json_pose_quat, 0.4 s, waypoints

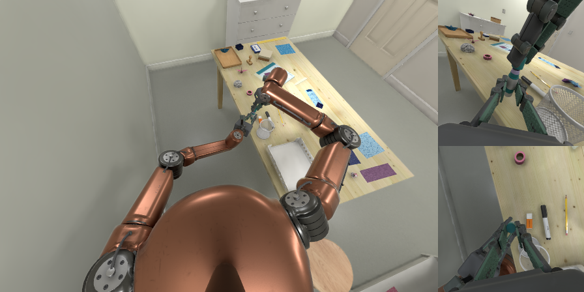R 647 -407 887, 27 0 -96, 1 -100 0, 22. L 650 -405 809, 62 -73 -29, -76 -65 0, 21. Camera 140 -19 1576, 43 -13 -90, -29 -96 0
{"right": {"position": [0.647, -0.407, 0.887], "rotation": [0.001, -0.991, -0.003, -0.134], "gripper": 0.022}, "left": {"position": [0.650, -0.405, 0.809], "rotation": [0.252, 0.728, -0.336, 0.542], "gripper": 0.021}}

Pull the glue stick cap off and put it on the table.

{"right": {"position": [0.647, -0.407, 0.908], "rotation": [0.001, -0.991, -0.003, -0.133], "gripper": 0.000}, "left": {"gripper": 0.000}}
